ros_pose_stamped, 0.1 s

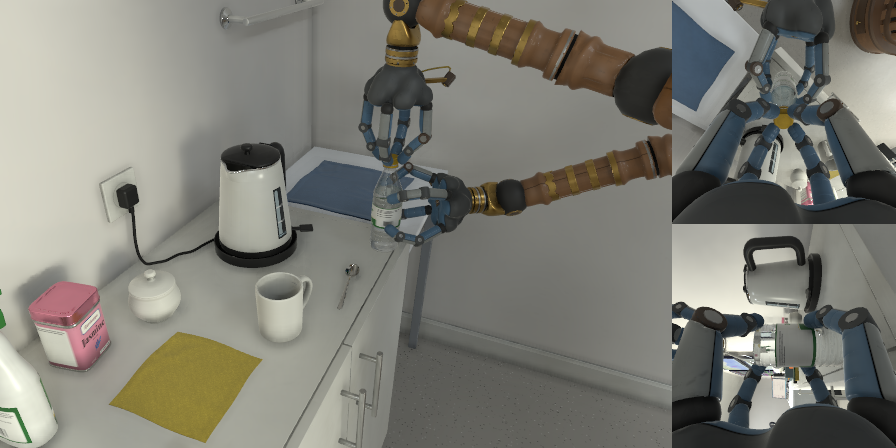R 822 289 102, 21 98 0, -69 15 -71, 81, tips 0 -51 178, 52 -1 178, -1 49 178, -50 -1 178. L 823 292 223, 0 0 -100, -74 -68 0, 24, tips 0 21 178, 22 0 178, 0 -23 179, -22 0 178. Camera 0 777 619, 79 -35 -51, -39 -92 3
right_pose: {position: {x: 0.8219, y: 0.2891, z: 0.1016}, orientation: {x: -0.622, y: 0.338, z: 0.199, w: 0.678}}
right_gripper: {position: 0.0810}
right_thumb: {thumb_x: 0.0000, thumb_y: -0.0513, thumb_z: 0.1782}
right_index: {index_x: 0.0519, index_y: -0.0014, index_z: 0.1779}
right_middle: {middle_x: -0.0013, middle_y: 0.0493, middle_z: 0.1779}
right_ring: {ring_x: -0.0497, ring_y: -0.0005, ring_z: 0.1780}
left_pose: {position: {x: 0.8231, y: 0.2921, z: 0.2226}, orientation: {x: -0.915, y: 0.403, z: -0.001, w: 0.001}}
left_gripper: {position: 0.0243}
left_thumb: {thumb_x: 0.0000, thumb_y: 0.0207, thumb_z: 0.1783}
left_index: {index_x: 0.0217, index_y: -0.0004, index_z: 0.1777}
left_middle: {middle_x: -0.0001, middle_y: -0.0232, middle_z: 0.1785}
left_ring: {ring_x: -0.0222, ring_y: -0.0004, ring_z: 0.1781}

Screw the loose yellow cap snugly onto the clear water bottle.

right_pose: {position: {x: 0.8224, y: 0.2884, z: 0.1004}, orientation: {x: -0.621, y: 0.338, z: 0.200, w: 0.678}}
right_gripper: {position: 0.0659}
right_thumb: {thumb_x: -0.0005, thumb_y: -0.0360, thumb_z: 0.1735}
right_index: {index_x: 0.0349, index_y: 0.0065, index_z: 0.1729}
right_middle: {middle_x: 0.0080, middle_y: 0.0322, middle_z: 0.1727}
right_ring: {ring_x: -0.0289, ring_y: -0.0103, ring_z: 0.1700}
left_pose: {position: {x: 0.8231, y: 0.2925, z: 0.2210}, orientation: {x: -0.850, y: 0.527, z: -0.001, w: 0.000}}
left_gripper: {position: 0.0095}
left_thumb: {thumb_x: -0.0010, thumb_y: -0.0033, thumb_z: 0.1633}
left_index: {index_x: -0.0113, index_y: -0.0012, index_z: 0.1557}
left_middle: {middle_x: -0.0008, middle_y: 0.0147, middle_z: 0.1525}
left_ring: {ring_x: 0.0127, ring_y: -0.0030, ring_z: 0.1551}
